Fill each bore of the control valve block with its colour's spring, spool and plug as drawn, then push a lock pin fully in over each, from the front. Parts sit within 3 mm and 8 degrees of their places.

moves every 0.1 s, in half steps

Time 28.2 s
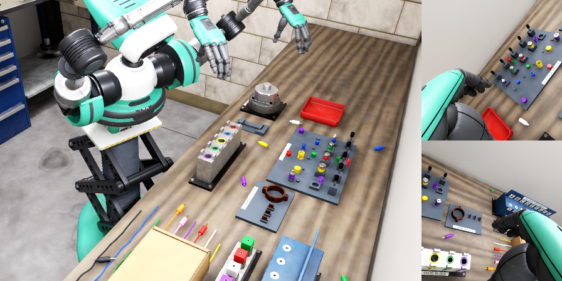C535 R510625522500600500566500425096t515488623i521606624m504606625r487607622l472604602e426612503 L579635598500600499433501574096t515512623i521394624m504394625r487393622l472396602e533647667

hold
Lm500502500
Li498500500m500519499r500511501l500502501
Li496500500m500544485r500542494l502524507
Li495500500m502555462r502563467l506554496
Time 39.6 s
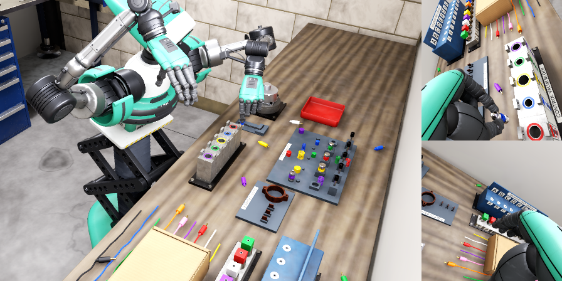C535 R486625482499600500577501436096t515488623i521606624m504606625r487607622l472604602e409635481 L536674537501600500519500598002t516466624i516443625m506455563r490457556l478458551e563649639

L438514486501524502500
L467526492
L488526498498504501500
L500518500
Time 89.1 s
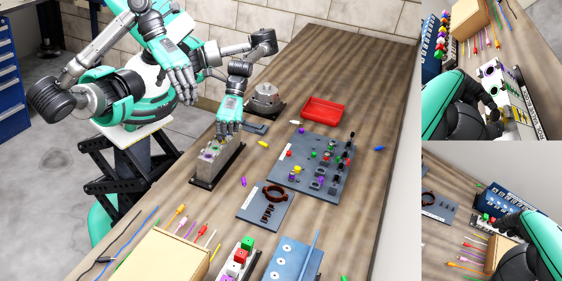C535 R487625482500600500577501436096t515488623i521606624m504606625r487607622l472604602e409635481 L522686525501600500529499596008t515469624i516438625m507455563r490458556l478458551e562646625

hold
hold
L500500500t501494499i500506499
Lt500499500i500501500
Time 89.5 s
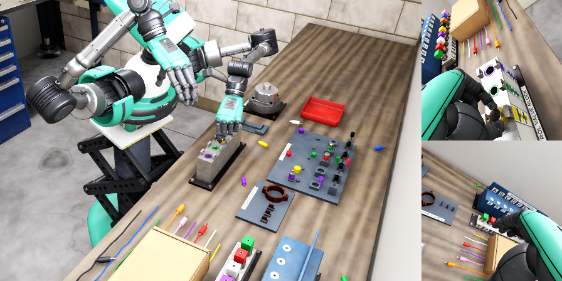C535 R487625482500600500577501436096t515488623i521606624m504606625r487607622l472604602e409635481 L522686525501600500529499596008t515469624i516438626m507455563r490458556l478458551e563646625

Lt500501500i500499500
Lt500501500i500498500
Lt500502500i500498500
Lt500503500i500497500
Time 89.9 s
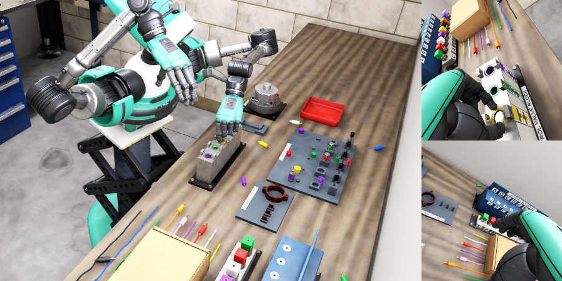C535 R486625482500600500577501436096t515488623i521606624m504606625r487607622l472604602e409635481 L522686525501600500529499596011t515471624i516436626m507455562r490458556l478458551e563646625

Lt500504500i500493500m500501504r500500503l501502502
Li499493500m500501506r500501504l500501503
Lt500502500i499494499m500500507r501503504l501502506
L501498502t500502500i499496499m500500506r500501505
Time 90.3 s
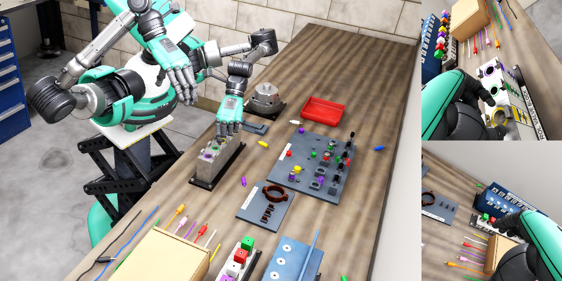C535 R486625482500600500577501436096t515488623i521606624m504606625r487607622l472604602e409635481 L522686525501600500529499596017t515475624i515429625m507456568r490459560l478460554e563646625

L504478500t500503500i500498500m499500505r500501504l500500502
L516460498500498500500i500500501m499500504r500499503l500500502e494484502
L551466493500490500500i500502500r500500502e497490508
L585486487500482500500i500502500r500500502l501501502e503506514
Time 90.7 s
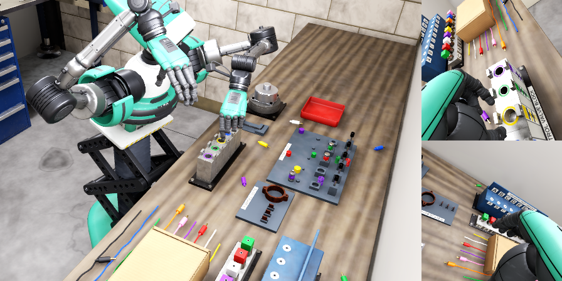C535 R486625482500600500577500436096t515488623i521606624m504606625r487607622l472604602e409635481 L527680524501600500526499596021t515478624i515427626m506456574r490460564l478461558e562644626

L602510487500476500500e506514515
L602522487500470500500r500500501e504510509
L600532486500468500500e504512505
L602534485500466500500e504512505
